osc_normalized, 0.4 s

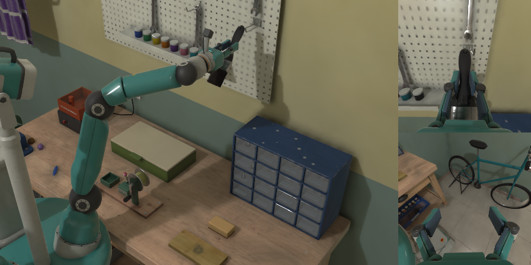R 438 -261 285, 66 49 -56, 62 -78 6, 96. L 205 748 636, -8 100 4, 100 8 -1, 22. Camera 1175 -429 1379, -56 59 -59, 72 69 1

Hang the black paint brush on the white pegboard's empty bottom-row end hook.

[0.000, 0.000, 0.000, 0.000, 0.000, 0.000, -1.00, -0.006, 0.066, -0.064, 0.266, 0.031, 0.021, 0.75]
